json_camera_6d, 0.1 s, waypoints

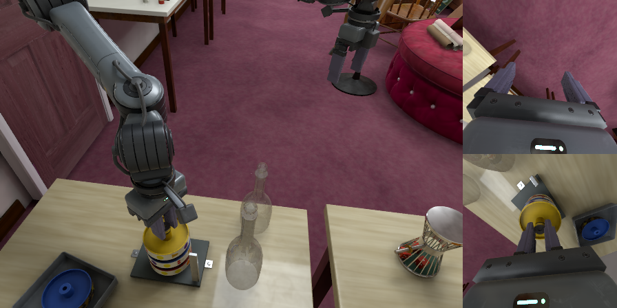R -130 140 567, -3 73 68, -59 54 -60, 22. L 299 -217 764, -3 73 68, 77 -42 48, 94. Base. Camera 627, 3 -73 -68
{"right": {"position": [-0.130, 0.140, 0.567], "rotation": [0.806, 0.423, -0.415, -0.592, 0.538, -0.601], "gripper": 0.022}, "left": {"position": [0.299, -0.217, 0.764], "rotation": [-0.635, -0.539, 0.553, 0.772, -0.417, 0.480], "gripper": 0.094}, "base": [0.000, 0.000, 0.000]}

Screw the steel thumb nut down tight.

{"right": {"position": [-0.130, 0.141, 0.569], "rotation": [0.449, 0.620, -0.643, -0.893, 0.289, -0.346], "gripper": 0.013}, "left": {"position": [0.298, -0.217, 0.765], "rotation": [-0.635, -0.540, 0.553, 0.772, -0.416, 0.480], "gripper": 0.094}, "base": [0.000, 0.000, 0.000]}
